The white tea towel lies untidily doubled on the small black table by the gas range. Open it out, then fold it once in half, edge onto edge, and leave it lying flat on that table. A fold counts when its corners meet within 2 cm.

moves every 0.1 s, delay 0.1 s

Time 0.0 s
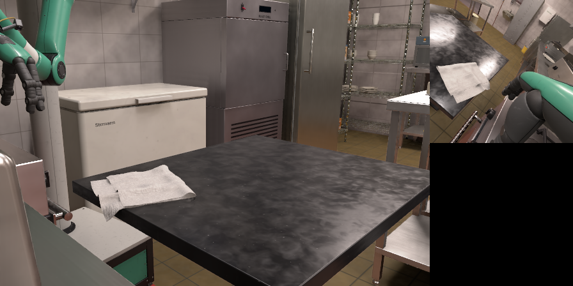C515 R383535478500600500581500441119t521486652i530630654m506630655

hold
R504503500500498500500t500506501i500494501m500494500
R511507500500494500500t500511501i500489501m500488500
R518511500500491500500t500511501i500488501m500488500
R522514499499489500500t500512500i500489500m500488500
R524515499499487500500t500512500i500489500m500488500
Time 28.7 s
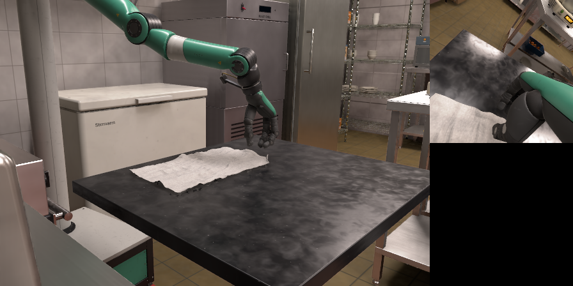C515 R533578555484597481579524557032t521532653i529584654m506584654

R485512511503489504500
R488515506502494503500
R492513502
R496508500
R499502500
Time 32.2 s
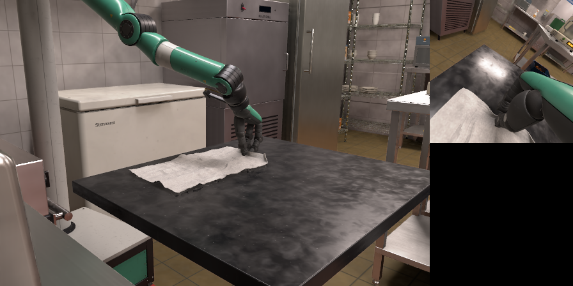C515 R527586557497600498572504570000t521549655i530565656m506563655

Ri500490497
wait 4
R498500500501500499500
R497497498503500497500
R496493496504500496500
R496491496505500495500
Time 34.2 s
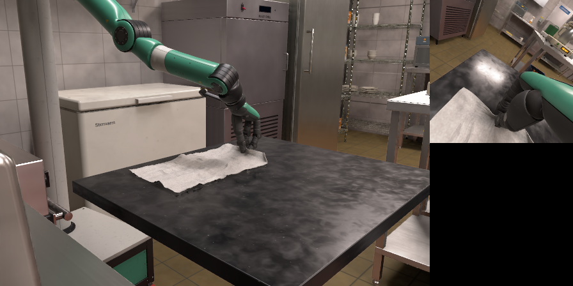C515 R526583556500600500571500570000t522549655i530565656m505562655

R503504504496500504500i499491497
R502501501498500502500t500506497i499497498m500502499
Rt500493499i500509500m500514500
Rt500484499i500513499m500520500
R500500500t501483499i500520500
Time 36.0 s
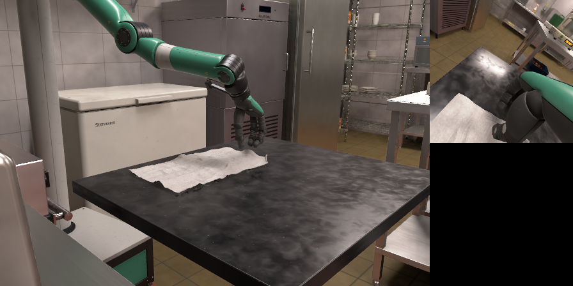C515 R527578557495600495575507566033t521531653i530585655m505584655

R501499488500516500500
R500503486500517500500
R500503486500517500500
R501503486500517500500
R501503487500517500500
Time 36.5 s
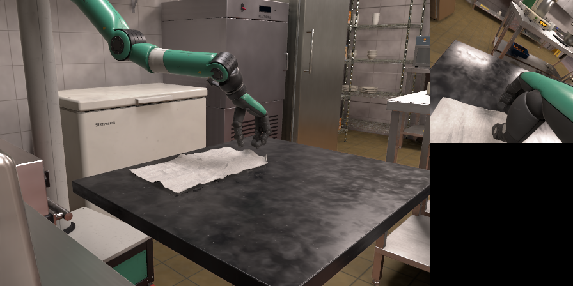C515 R528578550493600498591507540033t521531653i530585655m505584655

R500503487499516500500
R501502487499516499500
R501502488500515500500
R500502489500513500500
R501502492499510500500
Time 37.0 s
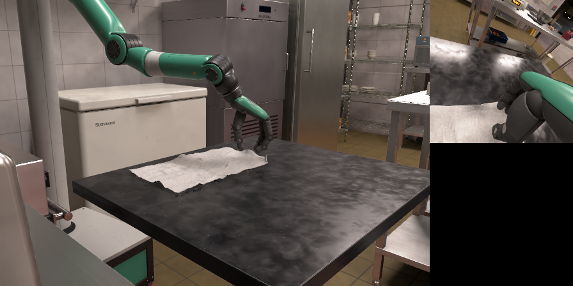C515 R528579543493600500599507510033t521531653i530585655m505584655

R500501495499507500500
hold
hold
R500501500500500500500
hold
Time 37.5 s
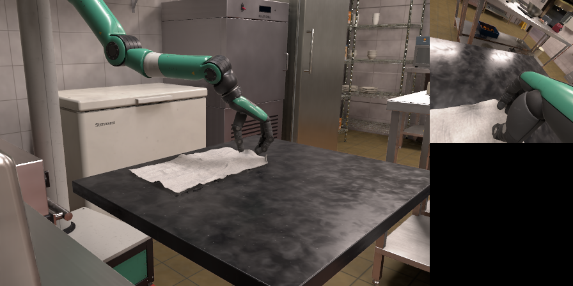C515 R528580541493600500600507502033t521531653i530585655m505584655

R500501500
R502506499
R506512497
R513512496
R519508498
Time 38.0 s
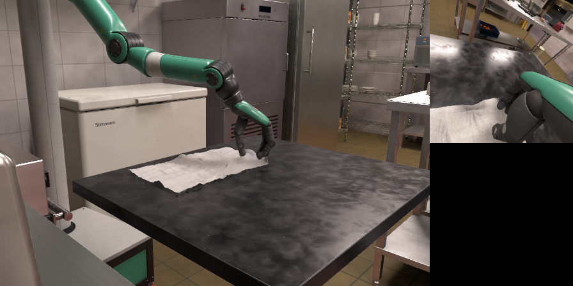C515 R530583540492600500600508502033t521531653i530585655m505584655

R519505499
R515503499
R509501500
hold
R499496500i500501500
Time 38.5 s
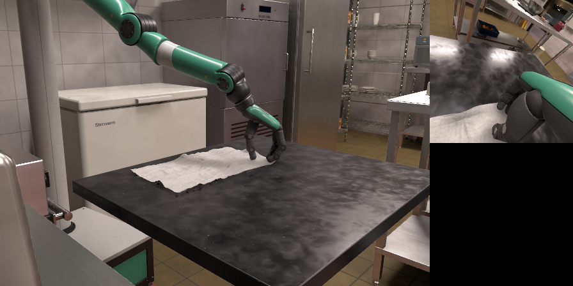C515 R537585539493600500600507502032t521531653i530584655m505584655

R498491500
R496486500
R493485500
R491488499
R492492499
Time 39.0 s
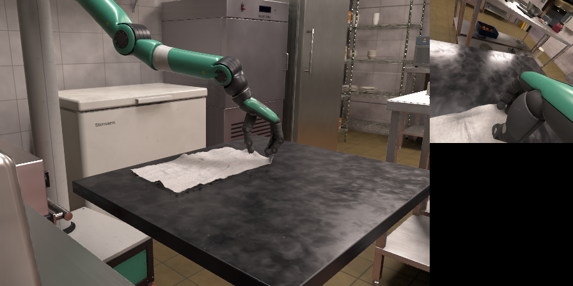C515 R534579539493600500600507502033t521531653i530584655m505584655

R495496500
hold
hold
hold
R504504504500505498500
R508508509500509497500
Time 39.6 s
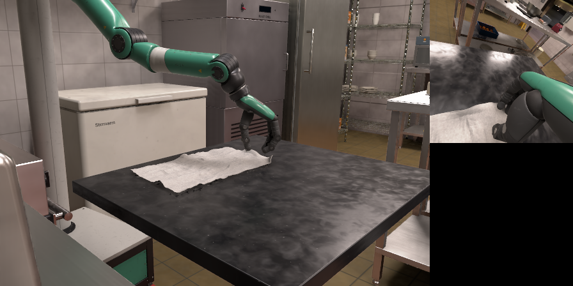C515 R533578539493600500600507502033t521531653i530584655m505584655

R511511509500508498500
R513512506500506499500
R512513503
R510512501
R505507500
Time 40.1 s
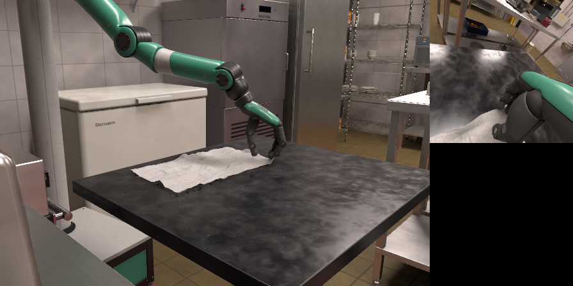C515 R540585543496600501599505489033t521531653i530584655m505584655

R501502500499500499500
hold
R499500500500500500500
R499496500m501501500
R499490500
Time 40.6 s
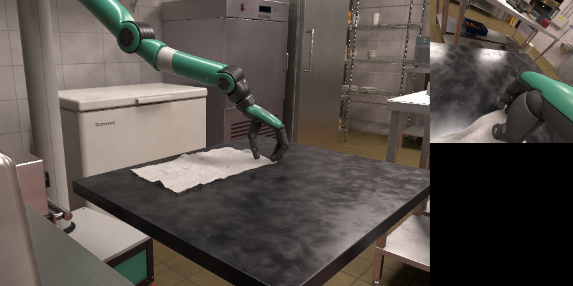C515 R541586543496600500599504489033t521531653i530584655m505584655

R496485500
R491485500
R490488500
R492492500
R495496500
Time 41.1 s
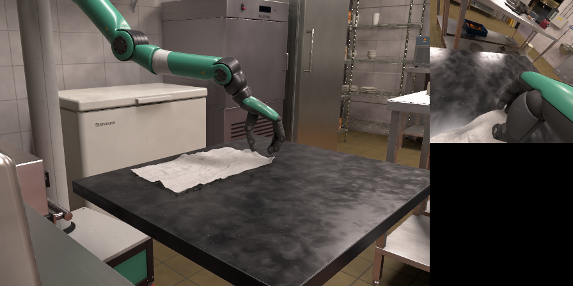C515 R537579543497600500599503489033t521531653i530584655m506585655

R498499500
hold
hold
R499499502500496500500
R498499505500492501500
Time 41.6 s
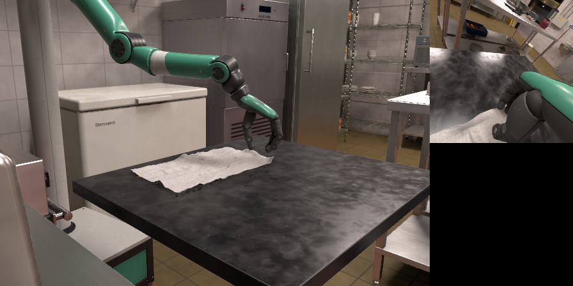C515 R536578543496600500599504490033t521531653i530584655m506585655

R496500507500488501500
R495500509500485501500
R494500510499483502500
R495500511499482502500
R495500511500482502500
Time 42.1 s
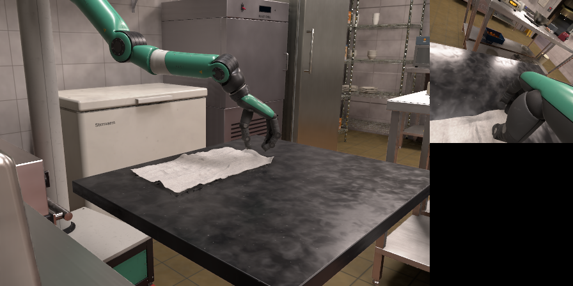C515 R533578548494600497598506517033t521531653i530584655m506585655

R494499511500482502500
R493500511500482502500
R494499511500482502500
R494499511500482502500
R494501511500482502500
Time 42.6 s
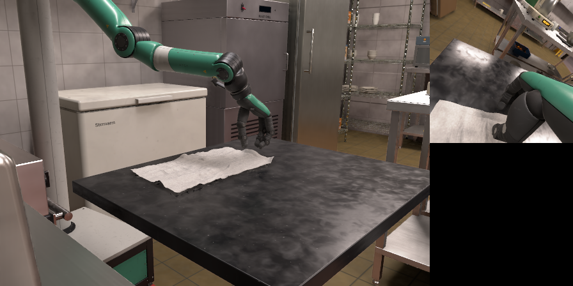C515 R530578553492600494588509547033t521531653i530584655m506585655

R494506509500483502500
R494512507500486502500
R496515504500492502500
R498515501
R499509500500500500500
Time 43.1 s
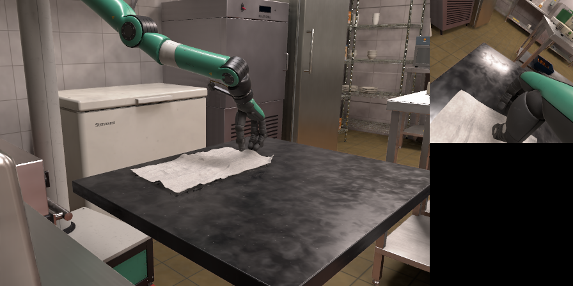C515 R527583557491599491571512569033t521531653i530584655m506585655

R500503499
hold
Rt500503500i500497500m499497500
Rt500505500i500495500m499495500
Rt500505500i500495500m500495500
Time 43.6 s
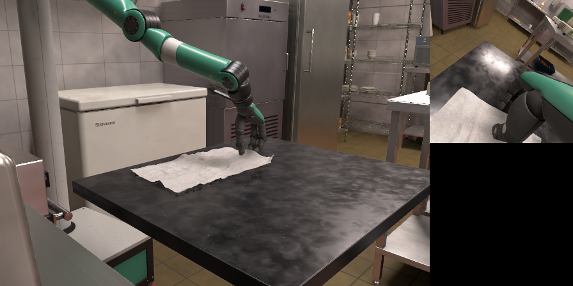C515 R527585557491599492571512569032t522532653i530584655m506584655

Rt500505500i500495500m500495500
Rt500504500i500495500m500495500
Rt500504500i500495500m500495500
Rt500504500i500494500m500494500
Rt500504500i500494500m500494500
